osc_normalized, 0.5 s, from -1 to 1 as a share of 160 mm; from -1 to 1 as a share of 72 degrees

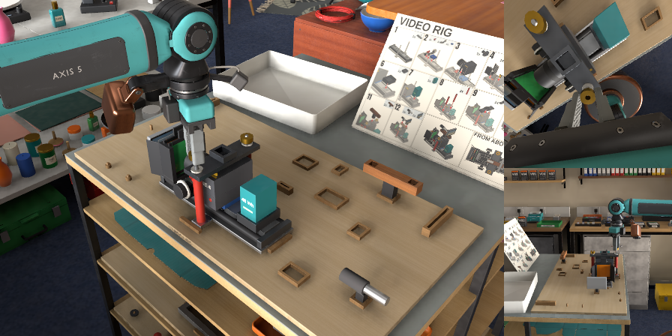R 466 -190 179, 0 0 -100, -62 -78 0, 24. Base. Camera -151 -637 665, 73 39 -57, 47 -88 -1

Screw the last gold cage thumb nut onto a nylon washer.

[0.003, 0.002, -0.075, 0.000, 0.000, 0.000, 1.00, 0.000, 0.000, 0.000]
